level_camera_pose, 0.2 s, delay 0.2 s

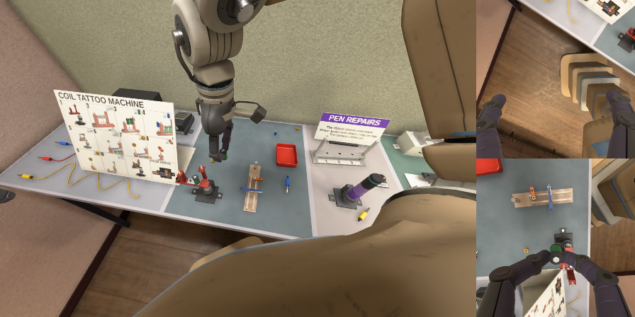R -35 301 244, 1 100 0, -30 1 -95, 12, tips 0 -14 145, 0 14 146. L -375 192 53, 0 100 0, 92 0 39, 126, tips 0 75 146, 0 -74 147. Base. Camera 1356, 0 81 59, 100 0 0
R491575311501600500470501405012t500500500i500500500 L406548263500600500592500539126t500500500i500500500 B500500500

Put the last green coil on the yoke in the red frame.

R491575311500600501470501405000t500509496i500485494 L406548263500600500592500538126 B525565559
